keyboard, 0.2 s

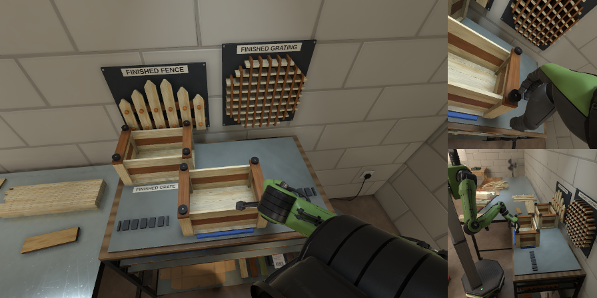R 142 615 334, 11 99 -1, 21 -1 98, 51, tips 15 13 124, 24 79 126, 6 79 125, -10 40 66. Base. Head -35 47. Camera 1685, 0 73 68, 100 0 0

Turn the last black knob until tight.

> d1 f2 w10 i1 q7 l2 x3 thumb 0 3 -1 index 0 -2 -1 middle 0 -2 0
